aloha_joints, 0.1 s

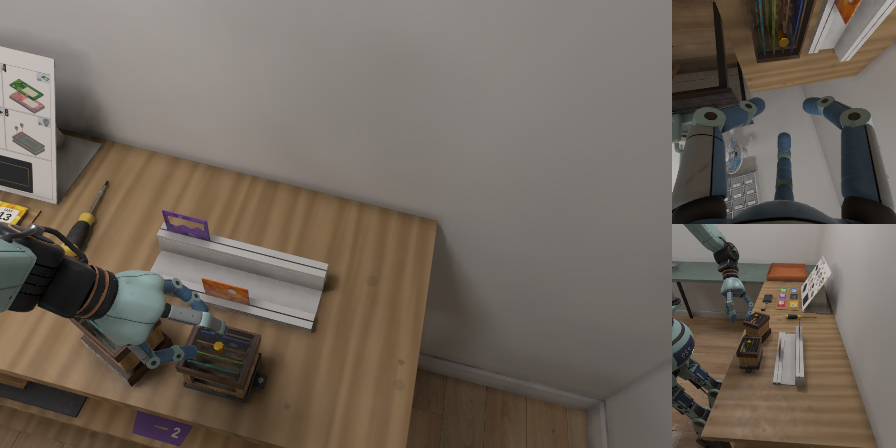R joints -28 6 133 -59 56 99, 352 4 1034, 28 -61 -74, 82 -26 52, 50, tips 0 -33 147, 28 17 147, -28 17 146. Torso joints 285. Base. Camera 97 -197 1701, 59 9 -80, 28 -95 10
[-0.494, 0.111, 2.329, -1.031, 0.977, 1.723, 0.35, 0.000, -0.033, 0.147, 0.028, 0.017, 0.147, -0.028, 0.017, 0.146, 0.285, 0.000, 0.000, 0.000]

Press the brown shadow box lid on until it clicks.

[-0.561, 0.137, 2.338, -1.064, 1.099, 1.797, 0.35, 0.000, -0.033, 0.147, 0.029, 0.017, 0.146, -0.028, 0.017, 0.146, 0.285, 0.000, 0.000, 0.000]
